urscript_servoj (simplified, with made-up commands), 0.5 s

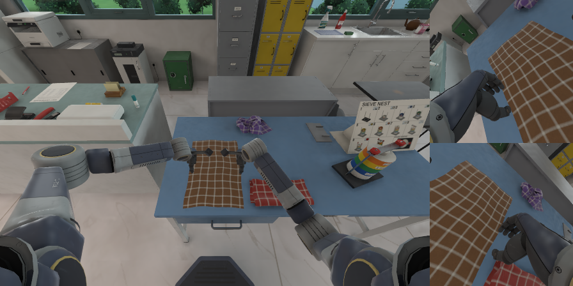R joints 25 32 -54 82 13 -77 31, 536 -121 890, -17 1 -98, 98 -2 -17, 44, tips 15 17 124, 21 76 125, 4 76 125, -13 77 121, -28 78 109. L joints 30 73 -109 81 48 -56 69, 540 109 891, -17 0 -99, -99 1 17, 44, tips 15 -18 124, 21 -76 125, 4 -76 126, -13 -76 122, -28 -79 110. Torso joints 680. Base. Head 0 48. Camera 113 2 1539, 67 0 -75, 0 -100 0
right: servoj([0.4419, 0.5604, -0.9453, 1.4314, 0.2200, -1.3489, 0.5371])
right: rq_move(139)
right: set_thumb([0.015, 0.017, 0.124])
right: set_index([0.021, 0.076, 0.125])
right: set_middle([0.004, 0.076, 0.125])
right: set_ring([-0.013, 0.077, 0.121])
right: set_little([-0.028, 0.078, 0.109])
left: servoj([0.5200, 1.2679, -1.9023, 1.4056, 0.8318, -0.9814, 1.1979])
left: rq_move(139)
left: set_thumb([0.015, -0.018, 0.124])
left: set_index([0.021, -0.076, 0.125])
left: set_middle([0.004, -0.076, 0.126])
left: set_ring([-0.013, -0.076, 0.122])
left: set_little([-0.028, -0.079, 0.110])
set_torso([0.680])
set_base([0.000, 0.000, 0.0000])
set_head([0.0008, 0.8392])

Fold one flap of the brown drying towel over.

right: servoj([0.3624, 0.6231, -0.9238, 1.2266, 0.2068, -1.1333, 0.5511])
right: rq_move(138)
right: set_middle([0.004, 0.077, 0.125])
right: set_little([-0.027, 0.079, 0.109])
left: servoj([0.4462, 1.2145, -1.8970, 1.2052, 0.7518, -0.8524, 1.1877])
left: rq_move(135)
left: set_thumb([0.015, -0.017, 0.124])
left: set_middle([0.004, -0.077, 0.126])
left: set_ring([-0.013, -0.077, 0.122])
left: set_little([-0.028, -0.079, 0.109])
